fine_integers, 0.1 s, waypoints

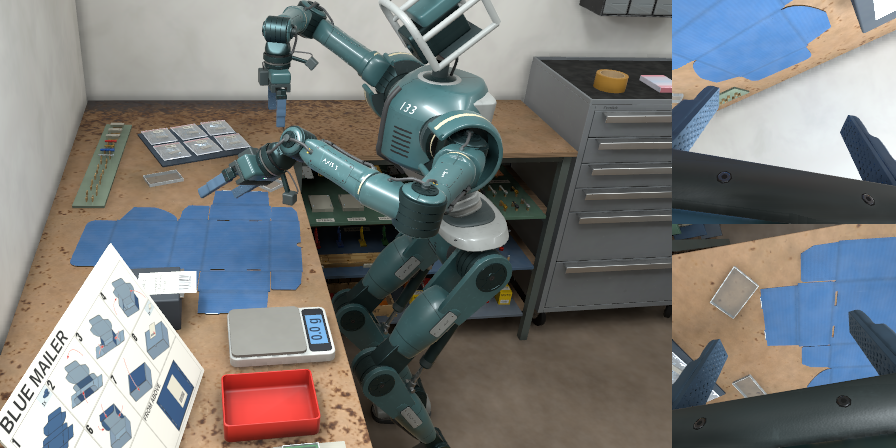R 384 -162 251, 0 0 -100, 0 100 0, 110. L 555 158 206, 70 -32 -63, 65 65 39, 110. Base. Camera 691 1509 913, -24 -83 -50, -97 24 6
38388,-16204,25117,-18,31415,26,11000,55496,15829,20631,10408,20014,514,11000,0,0,0

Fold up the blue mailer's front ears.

38383,-16213,25096,-14,31417,27,11000,52644,17980,16871,8118,23639,-476,11000,31,-10,-3
